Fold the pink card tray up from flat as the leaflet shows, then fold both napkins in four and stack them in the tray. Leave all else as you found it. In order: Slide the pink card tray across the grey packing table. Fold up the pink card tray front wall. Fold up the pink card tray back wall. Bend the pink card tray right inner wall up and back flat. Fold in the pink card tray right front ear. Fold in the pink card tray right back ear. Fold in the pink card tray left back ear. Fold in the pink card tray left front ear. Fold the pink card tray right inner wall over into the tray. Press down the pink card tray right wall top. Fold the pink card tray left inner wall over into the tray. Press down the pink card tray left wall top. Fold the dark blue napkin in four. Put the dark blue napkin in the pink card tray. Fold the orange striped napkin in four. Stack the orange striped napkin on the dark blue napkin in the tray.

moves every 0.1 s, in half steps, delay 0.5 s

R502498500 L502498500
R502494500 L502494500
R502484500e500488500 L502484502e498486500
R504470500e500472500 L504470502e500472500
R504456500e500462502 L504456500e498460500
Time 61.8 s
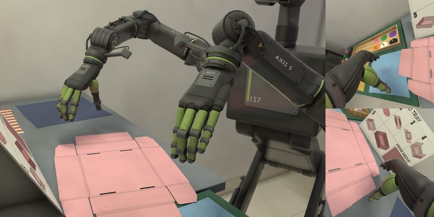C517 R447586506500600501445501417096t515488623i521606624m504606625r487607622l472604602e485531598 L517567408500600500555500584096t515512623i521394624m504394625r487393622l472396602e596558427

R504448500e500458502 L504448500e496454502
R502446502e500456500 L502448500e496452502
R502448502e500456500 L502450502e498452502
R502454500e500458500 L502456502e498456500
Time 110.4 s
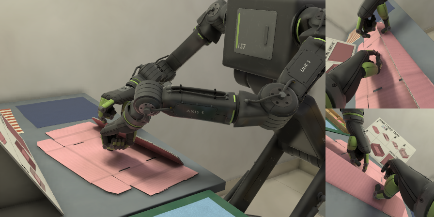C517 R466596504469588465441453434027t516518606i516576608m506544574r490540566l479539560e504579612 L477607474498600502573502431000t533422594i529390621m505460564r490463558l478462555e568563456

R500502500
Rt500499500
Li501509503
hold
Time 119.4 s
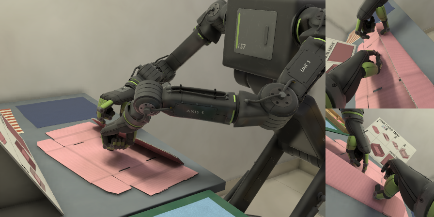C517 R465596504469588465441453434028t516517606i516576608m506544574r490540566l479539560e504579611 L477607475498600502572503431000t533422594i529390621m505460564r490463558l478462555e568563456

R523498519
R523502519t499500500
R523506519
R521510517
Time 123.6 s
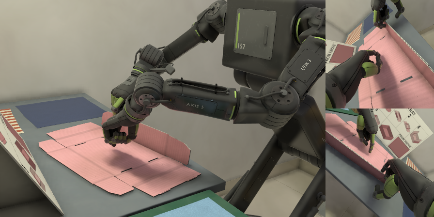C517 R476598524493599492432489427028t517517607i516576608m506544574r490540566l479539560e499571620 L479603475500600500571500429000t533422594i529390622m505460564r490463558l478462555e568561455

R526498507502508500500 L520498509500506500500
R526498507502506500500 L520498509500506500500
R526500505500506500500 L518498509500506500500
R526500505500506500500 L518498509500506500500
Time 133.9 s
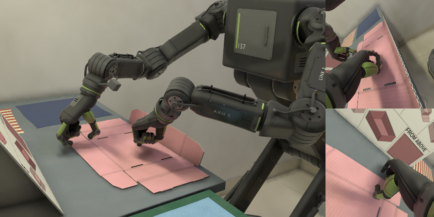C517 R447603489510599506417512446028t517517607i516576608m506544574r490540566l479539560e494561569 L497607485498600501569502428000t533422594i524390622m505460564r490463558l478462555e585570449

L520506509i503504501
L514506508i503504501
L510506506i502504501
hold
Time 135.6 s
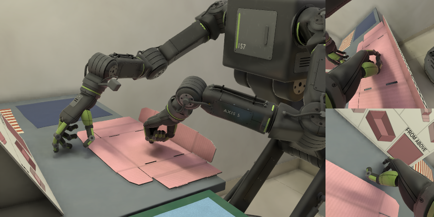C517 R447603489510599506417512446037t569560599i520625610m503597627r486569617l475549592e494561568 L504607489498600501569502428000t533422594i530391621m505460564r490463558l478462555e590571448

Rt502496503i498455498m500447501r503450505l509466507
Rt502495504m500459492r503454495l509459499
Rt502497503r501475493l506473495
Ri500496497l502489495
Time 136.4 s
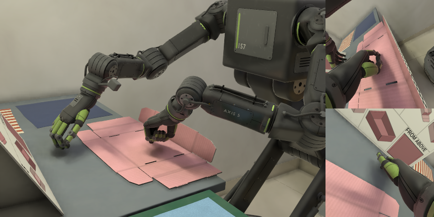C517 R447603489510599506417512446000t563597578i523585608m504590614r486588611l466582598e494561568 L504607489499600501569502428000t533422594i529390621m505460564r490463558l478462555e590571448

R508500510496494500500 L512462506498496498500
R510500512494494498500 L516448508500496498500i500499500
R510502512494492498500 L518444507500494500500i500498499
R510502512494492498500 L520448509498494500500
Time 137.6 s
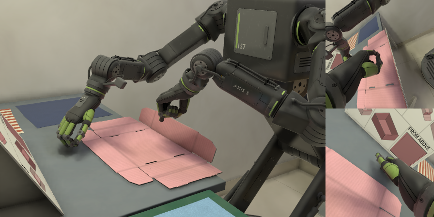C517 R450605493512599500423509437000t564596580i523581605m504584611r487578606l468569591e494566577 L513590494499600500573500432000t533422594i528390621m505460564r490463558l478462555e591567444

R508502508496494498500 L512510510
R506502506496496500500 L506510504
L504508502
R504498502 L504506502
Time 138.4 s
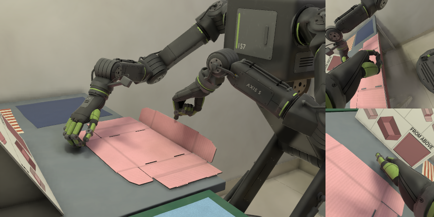C517 R454607496513599494430505429000t564596580i523581605m504584611r487578606l468569591e495570586 L523592500500600500573500432000t533422594i528390621m505460564r490463558l478462555e598569444

L508504504i501500500
L508504504
L506504504
L504502504
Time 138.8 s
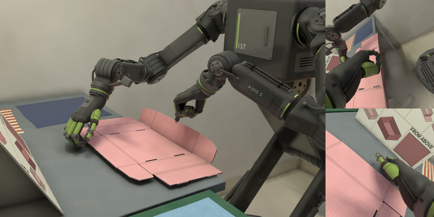C517 R454607496513599494430505429000t564596580i523581605m504584611r487578606l468569591e495570586 L524593501499600500573500432000t533422594i528390621m505460564r490463558l478462555e599570444

hold
hold
R506498502 Li499500500
R510498504
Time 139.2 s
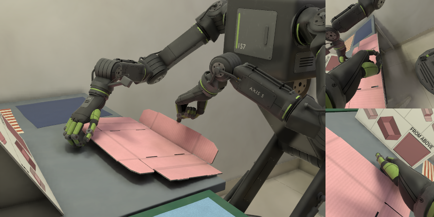C517 R454607496513599494430505429000t564596580i523581605m504584611r487578606l468569591e495570586 L525594502500600500573500432000t533422594i529390621m505460564r490463558l478462555e600571444

R514498506
R518500505
R520500505
R518500505 Li500501501
R518498505
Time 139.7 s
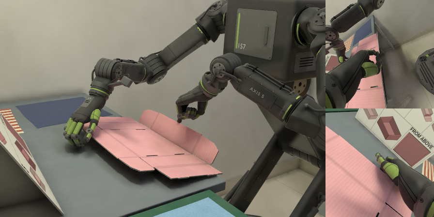C517 R454607496513599494430505429000t564596580i523581605m504584611r487578606l468569591e495570586 L526595502500600500573500432000t533422594i529390621m505460564r490463558l478462555e600571444

R518498505
R516500506 Li500499500
R512500504
Li500499499
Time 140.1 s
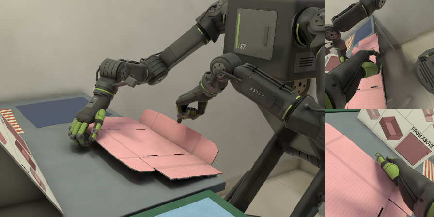C517 R458607497513599494430505429000t564596580i523581605m504584611r487578606l468569591e496572588 L526594502500600500573500432000t533422594i529390621m505460564r490463558l478462555e600571444

hold
Li500499499
Li500501500
Li500501500
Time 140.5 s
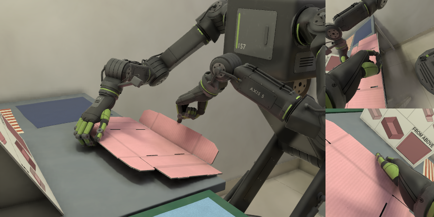C517 R461607498513599494430505429000t564596580i523581605m504584611r487578606l468569591e497573590 L526594502500600500573500432000t533422594i529390622m505460564r490463558l478462555e600571444

L500496500
L498494498
L496490496
L494488496
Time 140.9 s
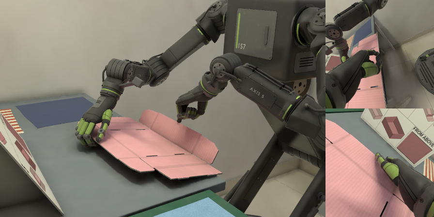C517 R462607498513599494430505429000t564596580i523581605m504584611r487578606l468569591e497573590 L526594502500600500573500432000t533422594i529390621m505460564r490463558l478462555e600571444

L492486496
L492486496
L490482494
L488480492
L484482488
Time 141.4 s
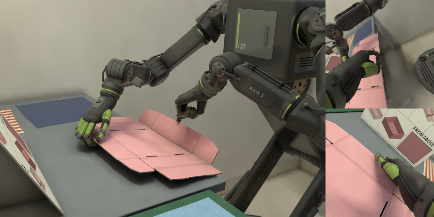C517 R462607498513599494430505429000t564596580i523581605m504584611r487578606l468569591e497573590 L525594501500600500573500432000t533422594i529390621m505460564r490463558l478462555e599570444

L478486485
L467496479
L461508475
L457516473
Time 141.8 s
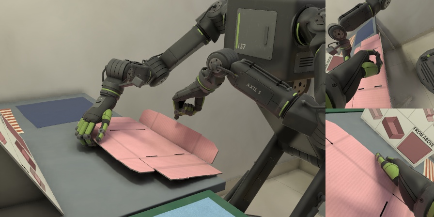C517 R462607498513599494430505429000t564596580i523581605m504584611r487578606l468569591e497573590 L523591500500600500573500432000t533422594i529390621m505460564r490463558l478462555e597569443

L459518475
L469526481500496500500
R502496502 L480534487500494500500
L486538490500494500500
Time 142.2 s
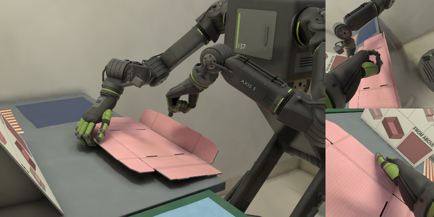C517 R462607498513599494430505429000t564596580i523581605m504584611r487578606l468569591e497573590 L518588497500600500573500432000t533422594i529390621m505460564r490463558l478462555e593567443

L488538492500492502500
L492534494500494502500
L494528496500496500500
L498518498
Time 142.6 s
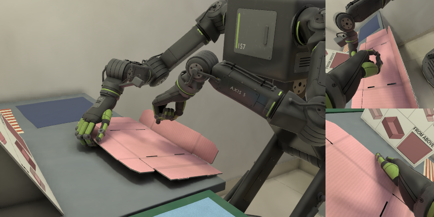C517 R462607498513599494430505429000t564596580i523581605m504584611r487578606l468569591e497573590 L509593491500600500574500433000t533422594i529390621m505460564r490463558l478462555e590567445

L500512500
L502510500
L502508502
L502510500
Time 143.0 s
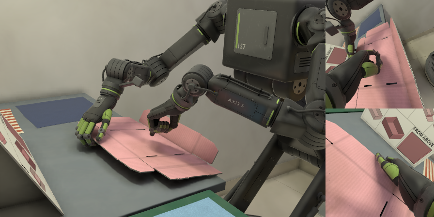C517 R462607498513599494430505429000t564596580i523581605m504584611r487578606l468569591e497573590 L506602489500600500577500436000t533422594i529390621m505460564r490463558l478462555e591570447

L502514500i500501501
L502516500
L502518502i499501501
Rl500499500 L502518502
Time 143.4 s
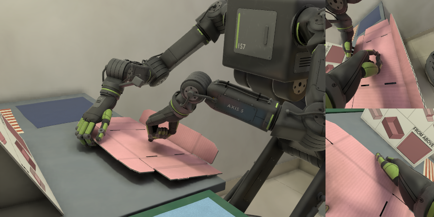C517 R462607498513599494430505429000t564596580i523581605m504584611r487578606l468569591e497573590 L505605489500600500577500437000t533422594i529390621m505460564r490463558l478462555e592571447

L502520502496498496500
Li499502501
Rl501499500
Li498502501
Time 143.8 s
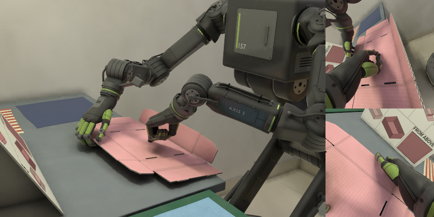C517 R462608498514599494430505429000t564596580i523581605m504584611r487578606l468569591e497573590 L505606489498600502577502437000t533422594i529389621m505460564r490463558l478462555e592572448

Rl501499499 Li498502501
hold
L504510502
L504504502i497502501
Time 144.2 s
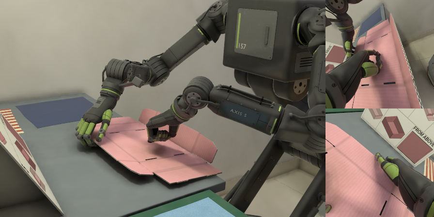C517 R462608498514599493430505429000t564596580i523581605m504584611r487578606l468569592e497573590 L505607489497600503578504437000t533422594i530389621m505460564r490463558l478462555e593573448

Rl501499499 L502494502
L502484500
L502478500496498496500
L502476500496494498500i499502500
Rl499500500 L500482504498480498500i501500499
L498490504500468498500i502498499
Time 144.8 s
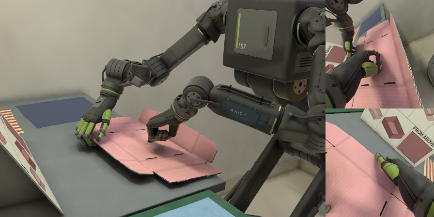C517 R462607498514599493430505429000t564596580i523581605m504584611r487578606l468569591e497573590 L505606489497600503578504437000t533422594i529389621m505460564r490463558l478462555e593572448

L498494504500464500500
L498496504500464500500
L498496506500464500500
L498496506500464500500
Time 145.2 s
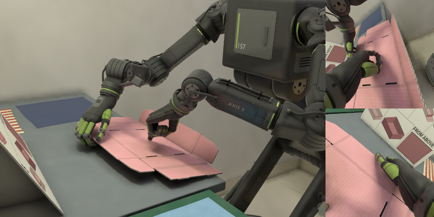C517 R462607498513599493430505429000t564596580i523581605m504584611r487578606l469568591e497573590 L505603489499600500579501438000t533422594i527392622m505460564r490463558l478462555e592571447

L498494504500464500500
L498496504498466500500
L498502504498476500500
L500508502500490500500
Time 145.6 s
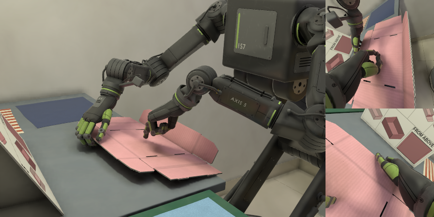C517 R462607498513599494430505429000t564596580i523581605m504584611r487578606l468568591e497573590 L505601489500600500592500460000t533422594i529390621m505460564r490463558l478462555e592573449

L502512500
R502498500 L502512500500500500500
L502512502
L502512502
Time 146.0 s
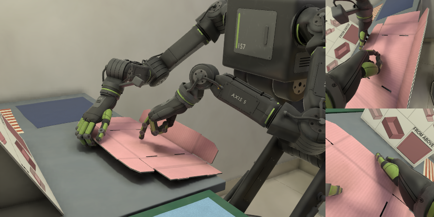C517 R462607498513599494430505429000t564596580i523581605m504584611r487578606l468568591e497573590 L504601490500600500599500486000t533422594i529390621m505460564r490463558l478462555e591576452

Rl500501501 L502514502
L502516500
L502518500
Rl501499499 L502520500i501501501
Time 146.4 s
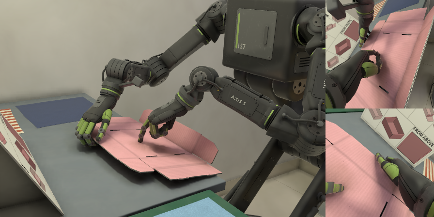C517 R462607498513599494430505429000t564596580i523581605m504584611r487578606l468568591e497573590 L504603490500600500600500491000t533422594i529390621m505460564r490463558l478462555e592578453

L504520500i501502501
L504520500
hold
Rl501498498 Li501503501
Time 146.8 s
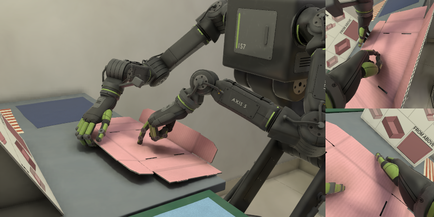C517 R462608499514599494430505429000t564596580i523581605m504584611r487578606l468569592e497573590 L503605490498600500600502491000t533422594i528389621m505460564r490463558l478462555e593579454

hold
hold
R502492498l500498498 L504514502i501504501
R504488498
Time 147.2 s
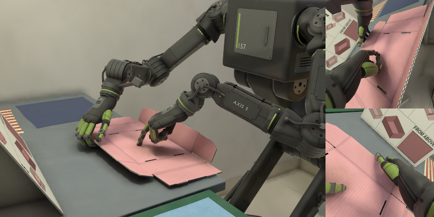C517 R462608498514599493430506429000t564596580i523581605m504584611r487578606l468570592e497573590 L503607490496600501600504491000t533422594i528389621m505460564r490463558l478462555e594579454

R508486496 Li501504502
R508482496 Li501505502
R510480498 Li502505502
R510480502l501498498
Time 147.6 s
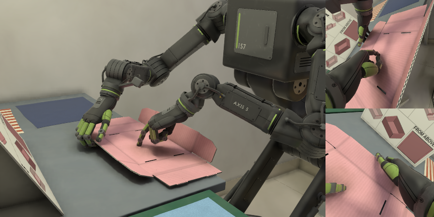C517 R462608498514599493430505429000t564596580i523581605m504584611r487578606l469569592e497573590 L503607490496600501600504491000t533422594i528389621m505460564r490463558l478462555e595579454

R510482506
R512482506l501497498
R512484508
R512484508 Li500505502
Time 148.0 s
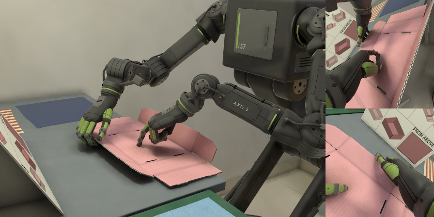C517 R463606498514599493430505429000t564596580i523581605m504584611r487578606l468569591e497573589 L503607490496600501600504491000t533422594i528389621m505460564r490463558l478462555e595579454

R512486508
R512488508l500498499
R514490510i500499500 Li498505502
R514490510 Li497505502
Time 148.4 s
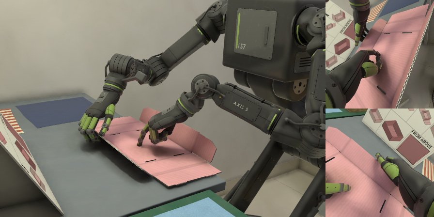C517 R465603498514599493430505429000t564596580i523581605m504584611r487578606l468569591e496573590 L503607490496600501600504491000t533422594i530389621m505460564r490463558l478462555e595579454

R514490508l501498500
R516492508 Li496505502
R516494510
R516494510i499498499l500499500 Li496505502
